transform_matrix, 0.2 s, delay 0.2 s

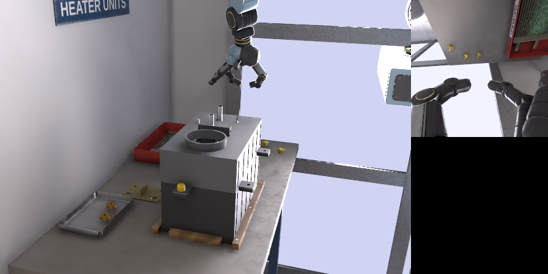R 610 -339 265, -1 -36 -93, 99 -11 3, 32, tips 0 -29 158, 30 125 157, 0 26 160, -30 125 157. Base. Camera 276 1221 651, 28 -89 -35, -95 -30 2
matrix: 0.114 0.993 -0.011 0.610 0.927 -0.110 -0.359 -0.339 -0.357 0.030 -0.933 0.265; gripper: 0.032; thumb: 0.000 -0.029 0.158; index: 0.030 0.125 0.157; middle: 0.000 0.026 0.160; ring: -0.030 0.125 0.157
base: 0.000 0.000 0.000

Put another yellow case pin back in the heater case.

matrix: 0.327 0.934 -0.143 0.609 0.818 -0.356 -0.452 -0.393 -0.473 0.030 -0.881 0.174; middle: 0.000 0.027 0.160
